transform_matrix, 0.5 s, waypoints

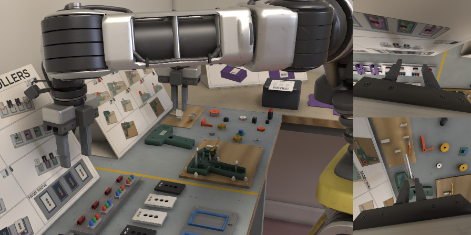R 500 -135 83, 2 -2 -100, -94 -33 -1, 15. L 475 278 100, 0 0 -100, 11 -99 0, 52. Base. Camera -163 810 495, 54 -76 -36, -82 -58 -1
right matrix: 0.329 -0.944 0.016 0.500 -0.944 -0.329 -0.024 -0.135 0.028 -0.007 -1.000 0.083; gripper: 0.015
left matrix: 0.994 0.107 -0.003 0.475 0.107 -0.994 -0.001 0.278 -0.003 0.001 -1.000 0.100; gripper: 0.052
base: 0.000 0.000 0.000

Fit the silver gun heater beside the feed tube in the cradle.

right matrix: 0.297 -0.955 0.001 0.378 -0.955 -0.297 -0.005 -0.057 0.005 0.000 -1.000 0.080; gripper: 0.009
left matrix: 0.994 0.107 -0.002 0.475 0.107 -0.994 0.000 0.278 -0.002 0.000 -1.000 0.100
